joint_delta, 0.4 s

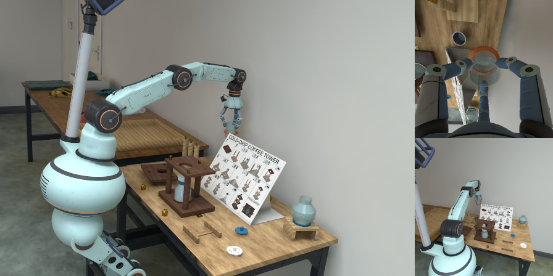R joints -6 52 35 -1 83 31, 661 74 287, 1 0 -100, 91 -41 1, 51, tips 0 -32 146, 29 17 146, -29 17 146. Torso joints 248. Base. Camera -547 -1575 839, 52 80 -30, 85 -52 9

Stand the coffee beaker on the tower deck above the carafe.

R509350672503482486485t500515495i481489493m519488492 B500500500
